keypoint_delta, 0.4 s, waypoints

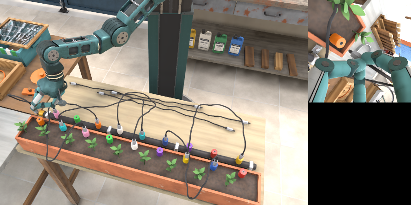R -444 781 608, -64 71 -30, -75 -66 1, 0, tips 0 2 143, 10 6 151, -10 6 151. Base. Camera 982, 0 78 63, 100 0 0

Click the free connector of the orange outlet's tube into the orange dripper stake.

R499521497533533502461463496t500522481i457475448m543475447 B500500500
